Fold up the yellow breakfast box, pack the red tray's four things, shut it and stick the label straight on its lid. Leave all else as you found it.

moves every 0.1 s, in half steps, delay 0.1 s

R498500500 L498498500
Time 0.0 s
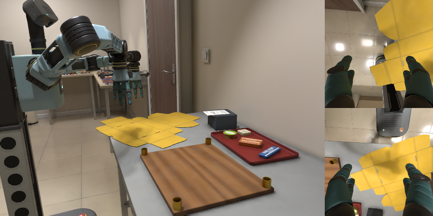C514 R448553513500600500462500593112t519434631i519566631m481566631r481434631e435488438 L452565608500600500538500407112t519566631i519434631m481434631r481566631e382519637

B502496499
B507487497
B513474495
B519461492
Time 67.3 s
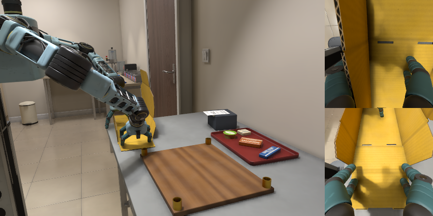C514 R462593499484574565597500525099t519442631i519557631m481558631r481442631e435510411 L433596562499600499597501526112t519567631i519433630m481434631r481567631e383502604

Rt500470487i500531486m500531486r500469486
Rt500471484i500530483m500532483r500469483
Rr500479486 Lt500496501i500501501m500500501
R500500502t500492493m500511491
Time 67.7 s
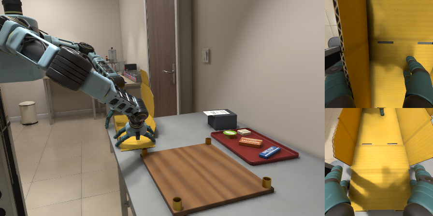C514 R462594499484574565597500525112t519410617i519588618m481587619r481412618e435511411 L433596562499600499597501526112t519566631i519433630m481434630r481566631e383502604

Lm500500501
Rm500502498 Li500501501
R500500502500502500500
R500500502500512500500 Lt499498502
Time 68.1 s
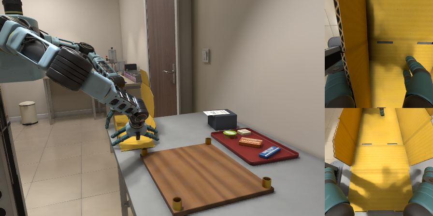C514 R462594499484574565597500525112t519407614i519594613m481593614r481406613e435511411 L433596562499600499597501526112t519566631i519434631m481433631r481566631e383502604

R497500507500524500500
R492502520498530500500 Li500501500
R492502532500530500500
R510500539500522500500 L496518503498502511500
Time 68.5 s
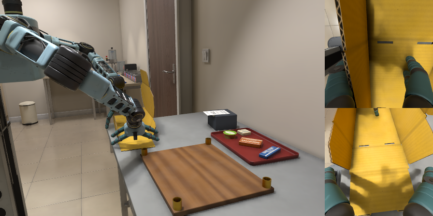C514 R461594501492574566599500512112t519407614i519594613m481594613r481406613e435510410 L433596562499600500597501526112t518566632i519435631m481434631r481566631e383502604

R526500536500510500500 Lm500501500
R526500529500494500500 Lt500497501
R515500525500478500500t500498498
R504502528500470500500t500497498
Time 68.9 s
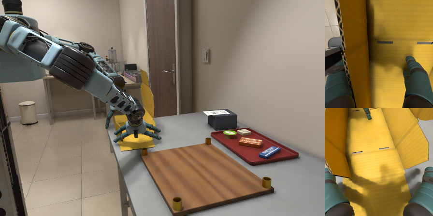C514 R464594506493574567599500511112t519407614i519594613m481594613r481406613e437511414 L433596562499600500597501526112t519566632i519435631m481434631r481566631e383502604

R496500531500470500500
R489498527500478500500t500498499 Lt500498500i500499499
R484494520
R477492517 Lt499497501i500499500
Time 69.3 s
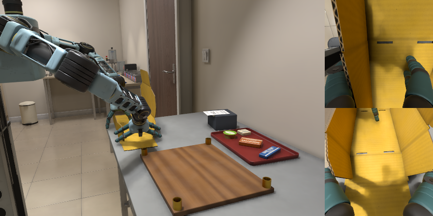C514 R464594508485574566597500523112t519404611i519596611m481594613r481406613e437513418 L434596562499600500596501526112t520567630i519434631m481434631r481568630e383502604

R474492513e507488503
R480494512t500501501i500498502 Lt498496502m500499500r500495502
Ri500498502 Lt498495502r500494502
Lr500493503
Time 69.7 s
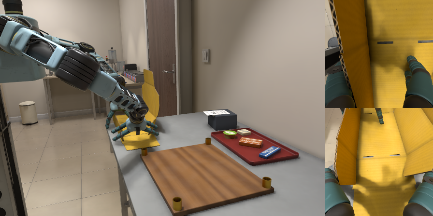C514 R461593510484574565597500524112t519405612i519595612m481594613r481406613e438512418 L433596562499600500596501527112t519568630i519433631m481434631r481569630e384502604

Ri500498502 Li500501500
Lt498494502r500492503
Li500502500
Rt500501500i500499500 Lr500491503
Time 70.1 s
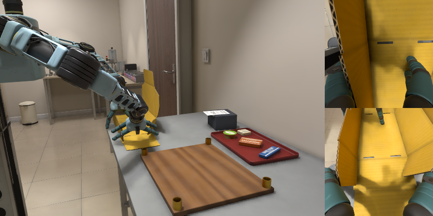C514 R461592510484574565597500525112t519405613i519595613m481594613r481406613e438511418 L434596562499600500596501527112t519567630i519434631m481433631r481568630e384502604

Rt500505504i500495504m500496504r500504504 Lm500501500
Rt500514511i500486511m500487511r500513511 Lt498494503i500500501r500491504
Rt500521514i500479514m500477515r500523515 Lr500491504
Rt500523514i500476515m500476515r500524515 Lt497494503r500490504
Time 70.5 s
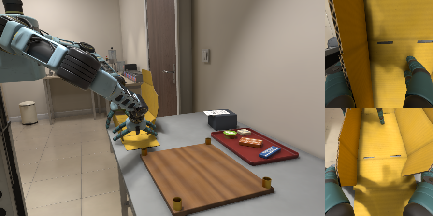C514 R460592510484574565597500525112t519418622i519584621m481584622r481416622e438511418 L434596562499600500596501527112t519567631i519434631m481434631r481568630e384502604

Rm500482509r500518509
Rt500509504 Lt497493502r500489504
Rt500505502i500493503
Ri500494502 Lr500489504
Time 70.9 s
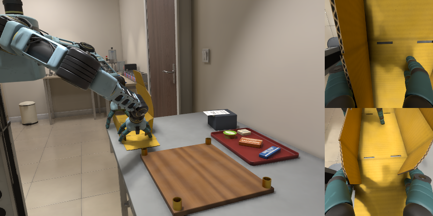C514 R460592510483574565597500525112t519434631i519569630m481567631r481434631e438511418 L434596562499600500596501527112t518566631i519434632m481434631r481568631e384501604

Ri500494502
Ri500494502 Lr500489504
Lr500488504
Li500500499
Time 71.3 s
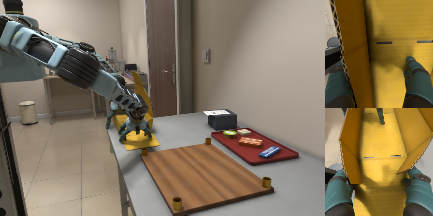C514 R460593510483574565597500525112t519435631i519566631m481566631r481434631e438511418 L434596562499600500596501527112t518566631i519434632m481434631r481567631e383501604

Lt499494502
R500500502i500498501m500494500r500505500
R511496512500494500500t500499500i500499500m500487500r500512500
R521494522500490500500i500501500r500512500 Lt499494503r500488504
R523492524500488500500t500507502i500489503m500491503r500509503
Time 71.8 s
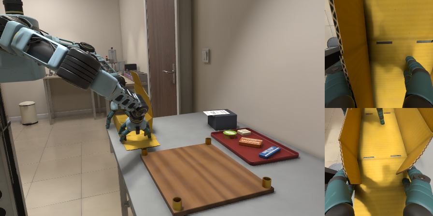C514 R461592511482574565597500526112t519434631i519565631m481558631r481441631e439512419 L434596562499600500596501527112t518566631i519434631m481434631r481567631e383501604

Rt500518505i500474506m500481505r500519505 Lr500487503
Rt500527505i500460505m500468503r500531503 Lt499494502
Rt500524504r500529501
Rt500515500i500481499m500485498r500515498 Li500501501
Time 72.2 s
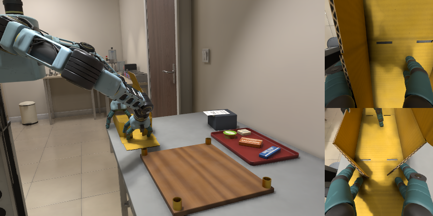C514 R464591513480574564595500530074t518451636i519542637m481535635r481465636e440513422 L434596562500600500596500527112t518566632i519434631m481434631r481565631e383501604

Rt500511496i500488494m500493495r500507495 Lr500489504
Rt500506496i500495495m500501497r500499497
Rt500499497i500503497m500509499r500491499 Lt499495502
Rt500493499i500510499m500515500r500486500 Lr500489504
